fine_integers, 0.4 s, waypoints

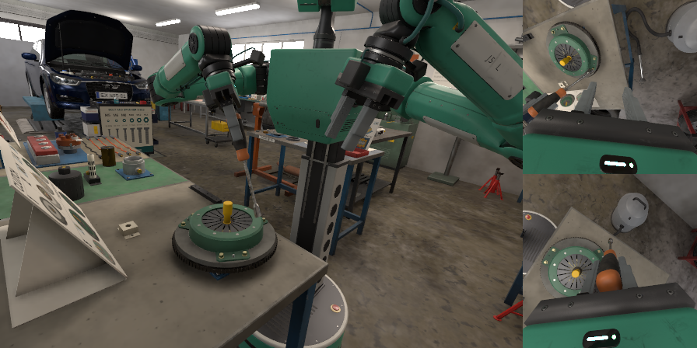R 551 101 335, 0 49 -87, 77 55 31, 29. L 521 316 373, 11 -27 -96, 52 83 -18, 45. Base. Camera 948 489 445, -74 -59 -33, -64 76 9
55089,10076,33540,-12203,-25762,-6753,2908,52114,31637,37340,7812,28349,-3479,4510,0,0,0

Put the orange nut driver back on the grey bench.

53282,10489,34281,-2965,-29283,-9367,34,52434,29764,37310,3624,29659,-5015,4510,-7,-15,4
